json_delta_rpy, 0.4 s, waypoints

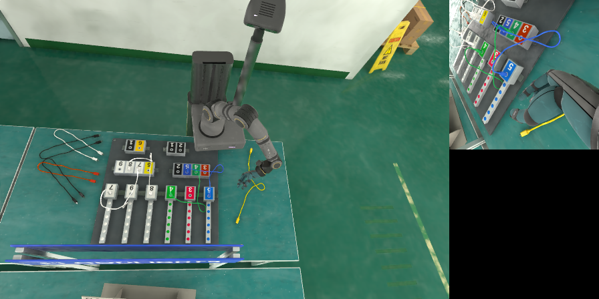R 433 110 140, 76 -62 -21, -53 -39 -76, 11, tips 13 23 104, 13 56 106, 5 37 62. Base. Camera 829 -224 1366, -44 20 -88, 14 98 15

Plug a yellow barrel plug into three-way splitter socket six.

{"arm": {"position": {"x": 32.2, "y": -27.0, "z": 0.8}, "rotation": {"roll": -7.8, "pitch": 21.7, "yaw": 14.5}, "grip": 0.13, "thumb": {"thumb_x": 0.1, "thumb_y": 0.2, "thumb_z": 0.1}, "index": {"index_x": -0.5, "index_y": -1.0, "index_z": -0.1}, "middle": {"middle_x": 0.0, "middle_y": 0.0, "middle_z": -0.1}}, "base": {"forward": 0.1, "left": 0.1, "turn_left": 0.0}}
